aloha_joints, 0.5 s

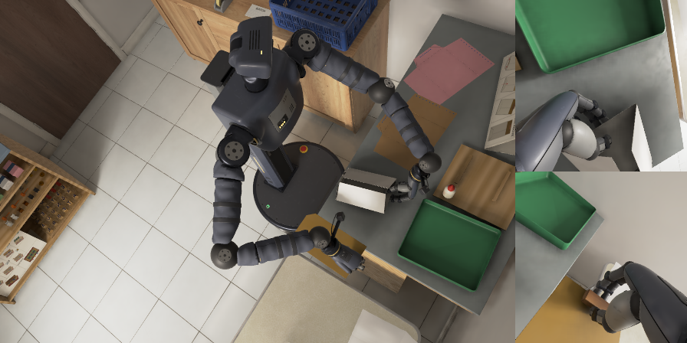R joints 61 65 -83 111 38 -55 63, 533 -294 894, 1 0 -100, 100 -2 1, 15, tips 16 31 124, 24 62 125, 5 61 125, -10 43 56, -22 42 50. L joints 57 12 -64 51 87 -83 48, 523 -2 850, -76 -49 -43, -53 10 84, 13, tips 15 -33 124, 24 -61 126, 6 -61 126, -10 -41 64, -22 -40 58. Torso joints 741. Base. Camera 717 -478 2454, -40 18 -90, 81 53 -25
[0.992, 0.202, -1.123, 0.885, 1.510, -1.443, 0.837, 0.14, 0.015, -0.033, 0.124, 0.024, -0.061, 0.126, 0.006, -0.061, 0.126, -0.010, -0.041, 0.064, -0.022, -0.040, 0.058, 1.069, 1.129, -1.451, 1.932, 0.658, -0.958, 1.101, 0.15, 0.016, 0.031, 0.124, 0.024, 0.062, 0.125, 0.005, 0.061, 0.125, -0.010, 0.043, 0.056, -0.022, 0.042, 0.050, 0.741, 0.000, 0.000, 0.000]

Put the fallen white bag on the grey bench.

[1.097, 0.125, -1.091, 0.676, 1.524, -1.512, 0.741, 0.14, 0.015, -0.033, 0.124, 0.024, -0.061, 0.126, 0.006, -0.061, 0.126, -0.010, -0.040, 0.066, -0.021, -0.039, 0.060, 1.070, 1.128, -1.451, 1.934, 0.660, -0.961, 1.101, 0.01, 0.016, 0.049, 0.118, 0.023, 0.056, 0.123, 0.005, 0.051, 0.122, -0.010, 0.044, 0.055, -0.022, 0.041, 0.051, 0.741, 0.000, 0.000, 0.000]
